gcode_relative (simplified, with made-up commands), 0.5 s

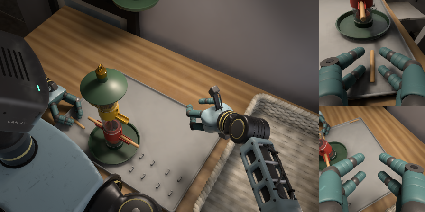R 462 -169 218, 36 70 -61, 89 -46 -1, 23, tips 18 -20 131, 19 20 131, -19 19 131, -19 -20 131. L 328 218 31, -11 -89 -45, -99 12 0, 23, tips 19 20 131, 19 -20 131, -19 -19 131, -19 20 131. Base. Camera -49 -355 970, 50 31 -81, 54 -84 1

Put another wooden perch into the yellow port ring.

T1 G91 G1 X0.0 Y0.0 Z0.0 A0.0 B0.0 C0.0 S23.1
T2 G91 G1 X0.0 Y0.0 Z0.0 A0.0 B0.0 C0.0 S4.2
T2 M100 (thumb) 0.0 -10.0 0.8
T2 M100 (index) 0.0 9.1 -0.2
T2 M100 (middle) 0.0 9.1 -0.2
T2 M100 (ring) 0.0 -7.3 0.2
